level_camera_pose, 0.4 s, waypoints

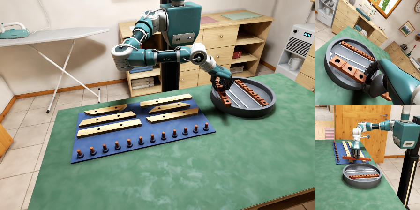R 282 475 737, 12 99 0, 99 -12 0, 19, tips 15 30 124, 24 64 125, 6 64 125, -10 42 56, -22 42 50. Base. Camera 586, -2 61 79, 100 4 0
R570619434512599500599488500019t500500500i500500500m500500500r500500500l500500500 B500500500

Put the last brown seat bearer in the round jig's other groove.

R592621444514599503596486522004t501515495i499491497m500493497l501499501
